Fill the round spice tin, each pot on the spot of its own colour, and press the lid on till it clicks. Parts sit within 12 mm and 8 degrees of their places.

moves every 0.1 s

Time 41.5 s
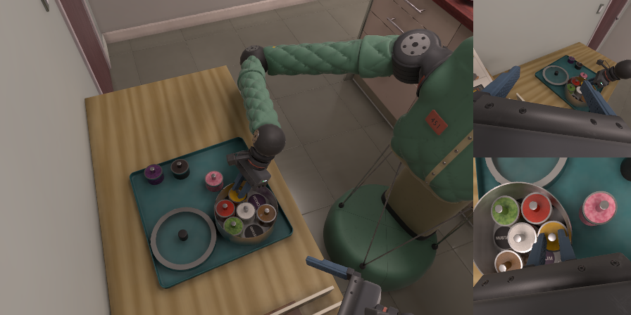C555 R500723374461589475447500585022e519706509 L525653287418533546550503587110e672700226

R500499501
hold
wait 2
R501489500
R500478501
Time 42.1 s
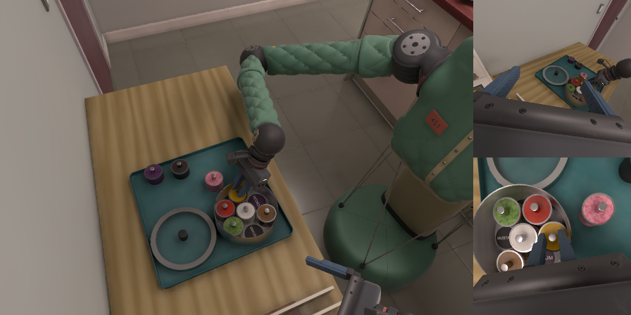C555 R500722374461589475447500585022e518705509 L525653287418533546550503587110e672700226

R497468504500501500500
R490463508500502500510
R475471517500504499500
R462484526501506499500
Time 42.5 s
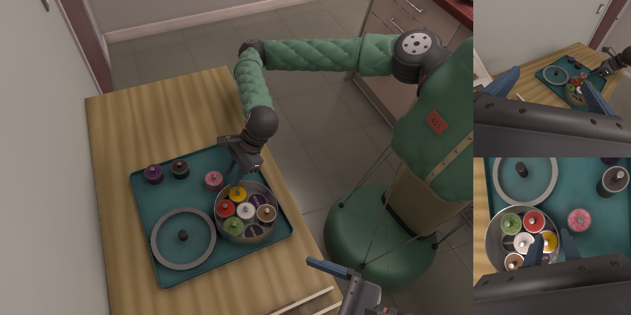C555 R492708379461589478451500587032e517699510 L525653287418532546550503587110e672700226

R455496531501508499500
R454504532500508500500
R454509531500507500500
R455511530500507500500
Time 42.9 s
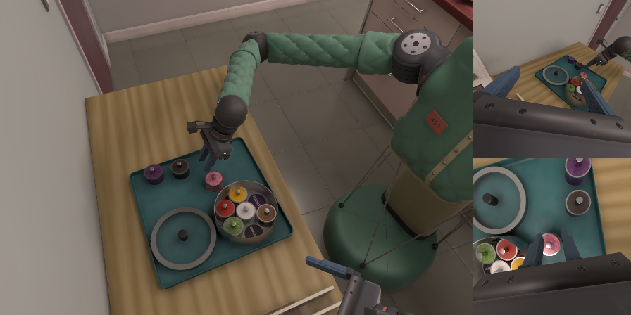C555 R471711392460590483461500592032e520697519 L525653287418533546550503587110e672700226

R459511526500507500500e504498508
R464511522501506500500
R473509515500504500500
R482506510500503500500
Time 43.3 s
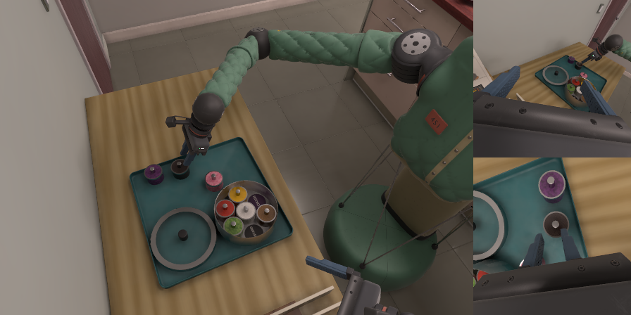C555 R457716401460590486468500595032e522696523 L525653287418533546550503587110e672700226

R492502505
R499499502
hold
hold
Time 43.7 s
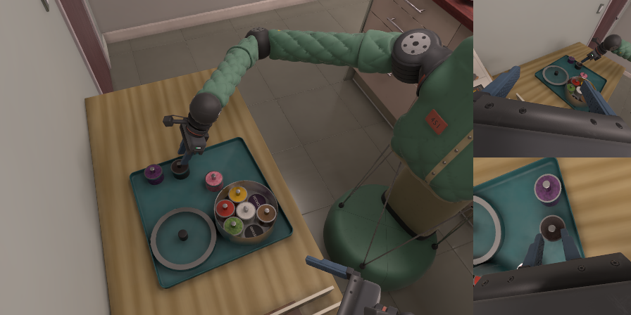C555 R456717402459590486469500595032e523696524 L525653287418533546550503587110e672700226

R497505499
R494513499
R493515499
R494513498
